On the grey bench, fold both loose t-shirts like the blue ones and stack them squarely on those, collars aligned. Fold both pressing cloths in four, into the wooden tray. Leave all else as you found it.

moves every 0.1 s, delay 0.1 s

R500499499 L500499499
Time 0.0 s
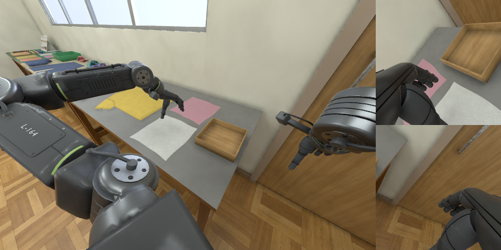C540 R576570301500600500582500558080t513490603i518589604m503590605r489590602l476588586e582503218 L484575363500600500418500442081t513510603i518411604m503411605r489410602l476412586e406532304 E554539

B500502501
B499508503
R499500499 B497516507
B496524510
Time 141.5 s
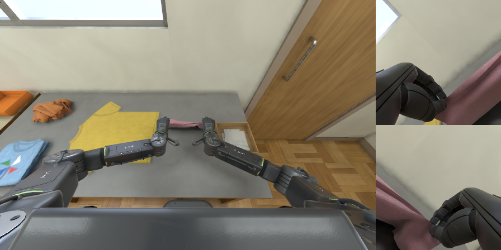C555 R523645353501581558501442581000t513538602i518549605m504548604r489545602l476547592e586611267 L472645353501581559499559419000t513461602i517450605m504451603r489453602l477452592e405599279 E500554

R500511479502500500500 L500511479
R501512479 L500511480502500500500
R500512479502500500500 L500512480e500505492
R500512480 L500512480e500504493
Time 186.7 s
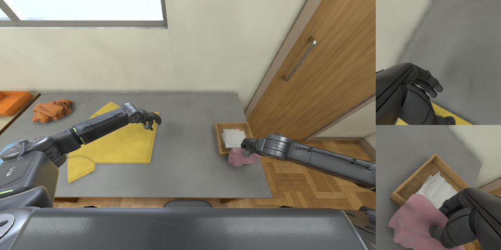C555 R566638308500598480500520598000t514537602i518549604m503549605r490545603l477546592e625569250 L453648354495600493442491419040t512487604i518434605m503434605r489435602l477433592e395583283 E500554

R500507517494501500500
R500507519495500500500
R500506521495500500500e491510519
R500506521495500500500
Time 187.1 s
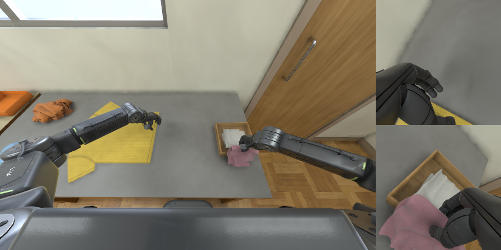C555 R566640313500596473501527596000t514537602i518549604m503549605r490545603l477546592e622573254 L453648354495600493442491419040t512487604i518434605m503434605r489435602l477433592e395583283 E500554

R500506522494500500500
R500506522494500500500
R500506522495500500500
R500507522497500500500
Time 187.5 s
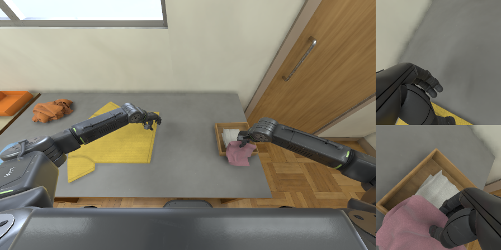C555 R566643321499594466501534594000t514537602i518549604m503549605r490545603l477546592e618577262 L453647354495600493442491419040t512487604i518434605m503434605r489435602l477433592e395583283 E500554

R500507522498500499500
R500506522498500499500
R500506521497500500500
R500506522497500500500
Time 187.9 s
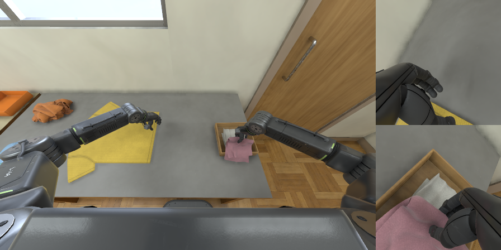C555 R566645328500593463501537593000t514537602i518549604m503549605r490545603l477546592e615579266 L453647354495600493442491419040t512487604i518434605m503434605r489435602l477433592e395583283 E500554

R500506521497500500500
R500506521
R500506520498500500500
R500507519
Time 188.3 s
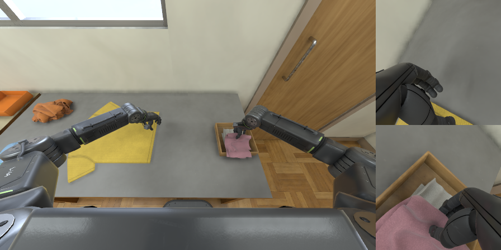C555 R566647335499591459501541591000t514537602i518549604m503549605r490545603l477546592e611582272 L453647354495600493442491419040t512487604i518434605m503434605r489435602l477433592e395583283 E500554

R500507518
R500507517
R500507516
R500507515
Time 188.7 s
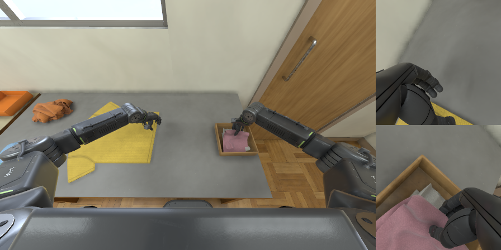C555 R567650341499591457501543591000t514537602i518549604m503549605r490545603l477546592e607584276 L453647354495600493442491419040t512487604i518434605m503434605r489435602l477433592e395583283 E500554

R501507514
R500507513
R501506511
R500506510
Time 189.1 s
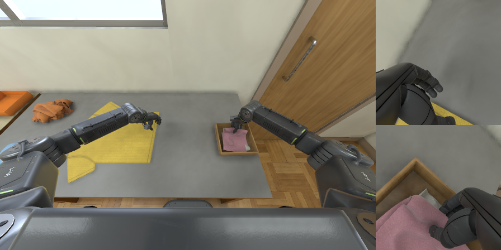C555 R567653347499591458501542591000t514537602i518549604m503549605r490545603l477546592e602586280 L453647354495600493442491419040t512487604i518434605m503434605r489435602l477433592e395583283 E500554

R500505509
R500504508
hold
hold
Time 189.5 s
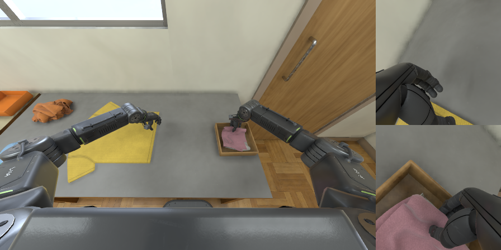C555 R567655350499591458501542591000t514537602i518549604m503549605r490545603l477546592e600587282 L453647354495600493442491419040t512487604i518434605m503434605r489435602l477433592e395583283 E500554

hold
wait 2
R500500499502500500500
R500500498503500500500
R500500498505500500500t500504499i499496499m500498499r500501500l500502500
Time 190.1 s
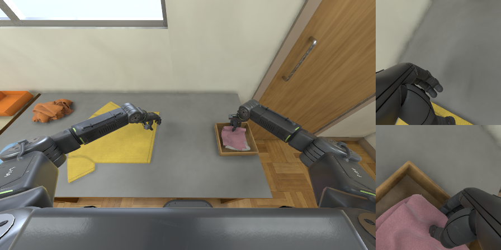C555 R567655351499591459501541591000t514537602i518549604m503549605r490545603l477546592e600587281 L453647354495600493442491419040t512487604i518434605m503434605r489435602l477433592e395583283 E500554

R500500497506500500500t499496501i499500500m500501500r500505500l500505500
R500500497507500500500t499491502i500502501m500503500r500507500l500506500
R500501497507500500500t499490502i500503501m500504500r500507500l500506500
R500501497507500500500t499490502i501505501m500505501r500506500l500506500
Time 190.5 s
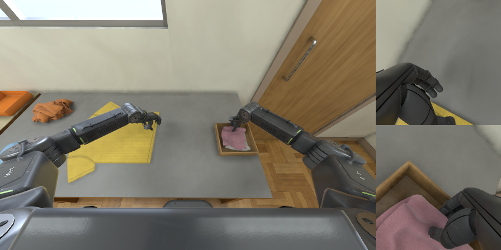C555 R567655350500594465501535594006t513532603i517550605m503550605r490550602l477551592e603587279 L453647354495600493442491419040t512487604i518434605m503434605r489435602l477433592e395583283 E500554

R500501497508500500500t500495501i500502500m500502500r500503500l500504500
R500501496509500500500t500495500i500504500m500504500r500504500l500505500
R500501495509500500500t500499500i500501500m500501500r500501500l500502500
R500501494510500500500t500495500i500505500m500505500r500505500l500505500e509498490
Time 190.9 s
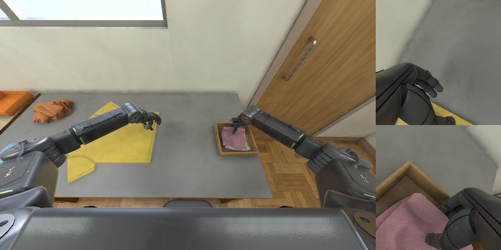C555 R567656350500596472501528596016t512525605i518554605m503554605r490554603l477556592e604588276 L453647354495600493442491419040t512487604i518434605m503434605r489435602l477433592e395583283 E500554

R500501494510500500500t500498500i500502500m500502500r500502500l500502500e508499489
R500501493510500500500t500494500i500506500m500506500r500506500l500505500e508500488
R500500493510500500500t500498500i500501500m500501500r500501500l500501500e507502488
R500500493510500500500t500494500i500506500m500506500r500506500l500506500
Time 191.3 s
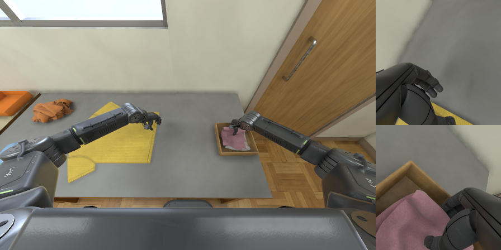C555 R567656349500599483501517599024t512521605i518558605m503558605r490558603l477560592e607587272 L453648354495600493442491419040t512487604i518434605m503434605r489435602l477433592e395583283 E500554

R500499494509500500500t500499500i500501500m500501500r500501500l500501500
R499499493508500500500t500494500i500506500m500506500r500506500l500506500
R499499494507500501500t500498500i500501500m500501500r500501500l500501500
R499499493506500501500t500493500i500506500m500506500r500506500l500506500
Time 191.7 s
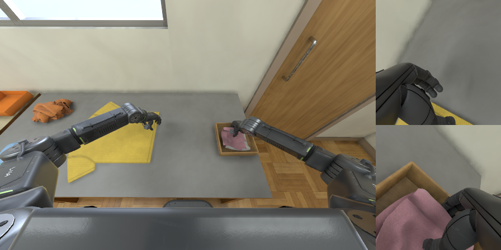C555 R567656347500600494501506600033t512517605i518562605m503562605r490563603l477564592e610588268 L453647354495600493442491419040t512487604i518434605m503434605r489435602l477433592e395583283 E500554

R499498494506500501500t500499500i500501500m501501500r500501500l500501500
R500498495505500500500t501494500i500506500m501506500r500506499l500506500
R501497496504500500500
R501494497m500504500l500503500
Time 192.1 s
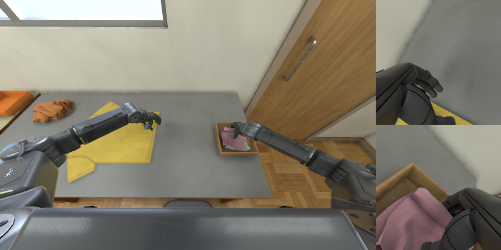C555 R567656346500600501501499600044t512511605i518568606m504568605r490568602l477571592e611588264 L453647354495600493442491419040t512487604i518434605m503434605r489435602l477433592e395583283 E500554

R501490497500500500500t500498500r500502500l500501500
R500486498499500500500
R501484498498500500500
R502484498498500500500
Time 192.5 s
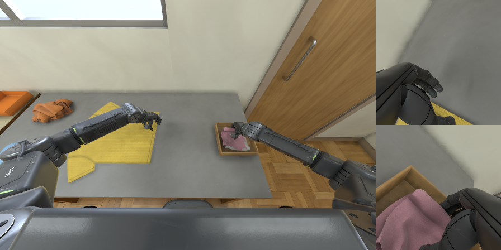C555 R567653345500600502501498600049t513508605i518570605m504570605r489571602l477573592e612587264 L453647354495600493442491419040t512487604i518434605m503434605r489435602l477433592e395583283 E500554

R502485498
R503487498
R503488498
R505488498
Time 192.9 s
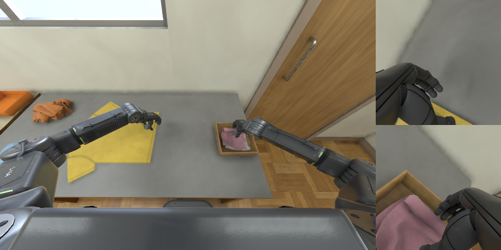C555 R568648345500600500501500600050t513508605i518570605m504570605r489571602l477573592e614584264 L453647354495600493442491419040t512487604i518434605m503434605r489435602l477433592e395583283 E500554

R506489498
R507489497
R508490497
R509490497
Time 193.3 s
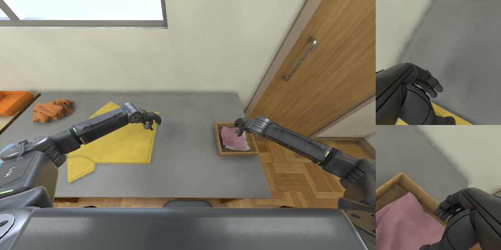C555 R570645344500600500501500600050t513508605i518570605m504570605r489571602l477573592e616581262 L453647354495600493442491419040t512487604i518434605m503434605r489435602l477433592e395583283 E500554

R509490497
R509491497
R510491497
R510492497
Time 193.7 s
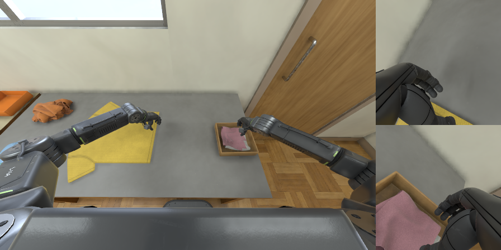C555 R573642343500600500501500600050t513508605i518570605m504570605r489571602l477573592e618579261 L453647354495600493442491419040t512487604i518434605m503434605r489435602l477433592e395583283 E500554

R511492497
R511493497
R511493497
hold
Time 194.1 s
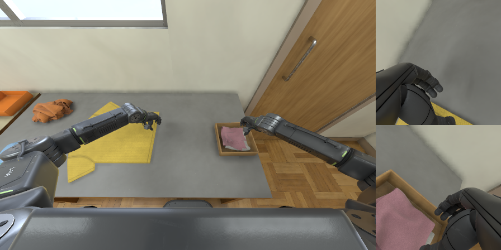C555 R576640343500600500501500600050t513508605i518570605m504570605r489571602l477573592e619577260 L453647354495600493442491419040t512487604i518434605m503434605r489435602l477433592e395583283 E500554

R504497498
hold
hold
hold
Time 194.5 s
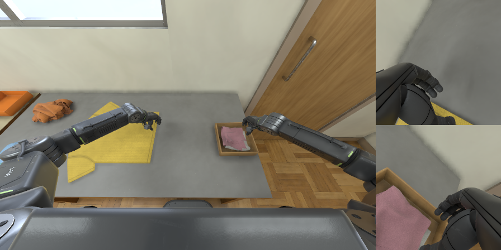C555 R578639342500600500501500600050t513508605i518570605m504570605r489571602l477573592e620575258 L453647354495600493442491419040t512487604i518434605m503434605r489435602l477433592e395583283 E500554

R500499498499497499500t500501500r500499500
R500499498499494499500t500500499l500499500
R501499497499491499500t500505500i500498500m500498500
R501500496499490499500t500501500r500499500l500498500
R501501495498488499500t500504500i500498500r500499500l500499500
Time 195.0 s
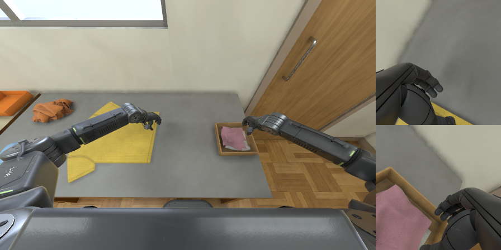C555 R578639342501600499496501600048t513509604i518570605m504570605r489570602l477572592e620575258 L453647354495600493442491419040t512487604i518434605m503434605r489435602l477433592e395583283 E500554

R501501495498486499500t499500500i500500499r500498500l500498500
R501501495497485499500i500499500m500499500l500499500
R502501495497484499500r500498500l500498500
R502502495498483499500t501505499i500497500m500498499l500499500
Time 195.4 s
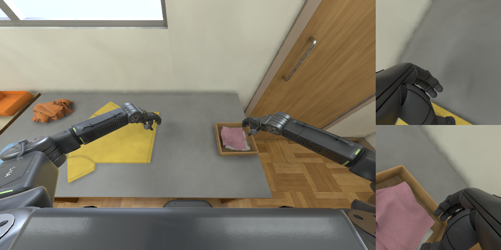C555 R579639340502600497479504598044t512511604i518568605m504568606r490569602l477570592e621572258 L453647354495600493442491419040t512487604i518434605m503434605r489435602l477433592e395583283 E500554

R501503494498482498500t500502500i500498500m500498500r500498500l500499500
R500503494497481498500t500503500i500498500r500498500l500499500
R500503495497480498500t500507500i500496500m500497500r500497500l500498500
R500504495497479499500t500501500i500499500m500499500r500498500
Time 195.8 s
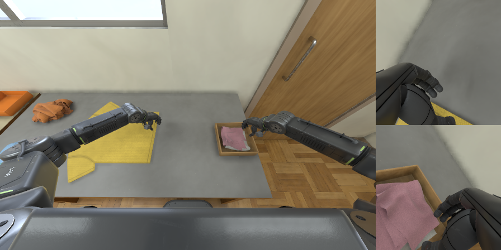C555 R579640339505600495462507592040t512514604i518566605m504566605r490567602l477568592e622571258 L453647354495600493442491419040t512487604i518434605m503434605r489435602l477433592e395583283 E500554

R500505495497478499500t500505500i500497500m500498500r500498500l500497500
R500505494497478498500t500498500i500499500m500498500l500498500e497500508
R500506494497478498500t500499500i500498500m500497500r500498500l500498500e496501510
R500506494497478498500t500503500i500498500m500499500r500498500
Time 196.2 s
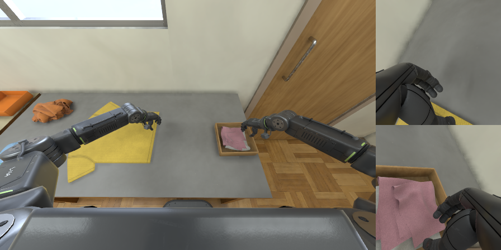C555 R580642337509599492438511578033t513517604i518563605m504564605r490564602l477565592e621571260 L453647354495600493442491419040t512487604i518434605m503434605r489435602l477433592e395583283 E500554

R499507495496478498500t500501500m500498500r500498500l500498500
R499507495496478498500t500503500i500498500r500498500
R499507495497479498500t500501500m500498500r500498500
R499507495497479498500t500503500i500498500m500499500r500498500l500498500
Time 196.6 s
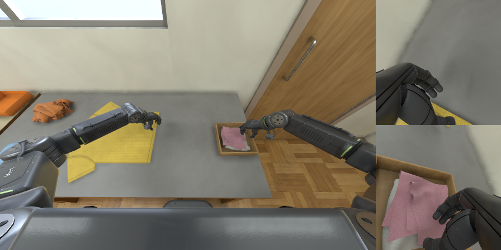C555 R580645336513599491423515562030t513519604i518561605m504562605r490562602l477564592e620572262 L453647354495600493442491419040t512487604i518434605m503434605r489435602l477433592e395583283 E500554

R498508495498479497500t501508498i500496499m500498499r500498500l500498500
R498509495498480496500t500501500i500499500m500499500l500498500
R497510496499481496500t500504499i500497500m500498500r500498500l500498500
R497511496499482496500t499497501i500502501m500501501
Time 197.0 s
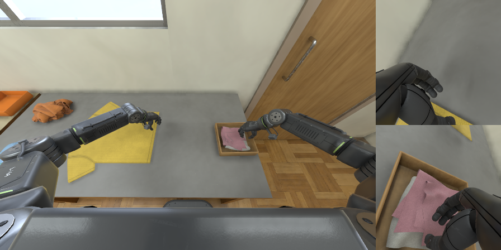C555 R579647335518598492411519541022t513524603i518558605m504560605r490560602l477562592e618574265 L453647354495600493442491419040t512487604i518434605m503434605r489435602l477433592e395583283 E500554

R498512497499483497500t500503500i500498500m500499500
R498512496499486497500t500497501i500501500m500498500
R499512497499490498500
R499512497
